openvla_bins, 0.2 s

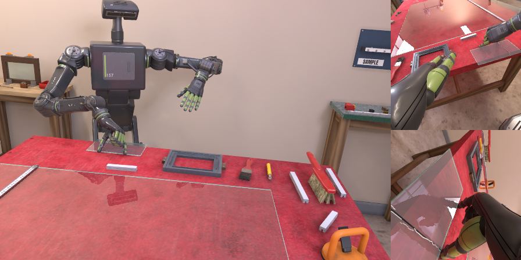R -342 87 1374, -11 96 -26, 99 9 -7, 65, tips 14 -8 124, 14 101 125, 6 43 74, -10 40 66, -21 39 59. L -58 -120 1579, -49 81 33, 4 -36 93, 29, tips 56 -104 74, 26 -143 97, 5 -153 102, -18 -145 98, -40 -123 86. Base. Camera 593, 7 -94 -35

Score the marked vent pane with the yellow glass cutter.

130 122 140 128 128 128 172 129 128 128 128 127 128 128 128 128 128 128 128 128 128 128 128 128 128 128 128 128 78 128 128 128 128 128 128 128 128 128 128 128 128 128 128 128 128 128 128
